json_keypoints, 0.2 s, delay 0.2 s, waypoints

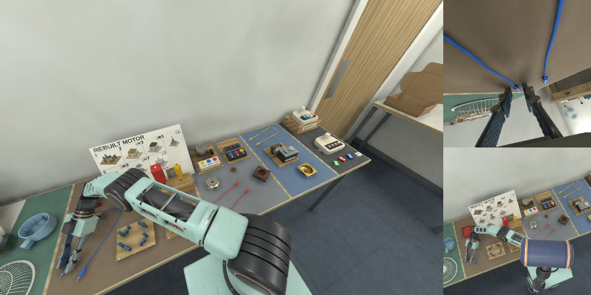R 345 596 23, -60 53 -60, -67 -75 0, 29. Base. Camera -6 100 758, 65 -30 -70, -41 -91 0
{"arm": {"points": [416.4, 532.8, 94.7, 361.0, 614.7, 22.5, 328.3, 578.2, 22.7]}, "base": [0.0, 0.0, 0.000]}

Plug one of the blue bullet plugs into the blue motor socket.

{"arm": {"points": [415.7, 531.9, 93.2, 350.8, 603.5, 21.4, 337.3, 588.7, 21.6]}, "base": [0.2, -0.2, 0.000]}
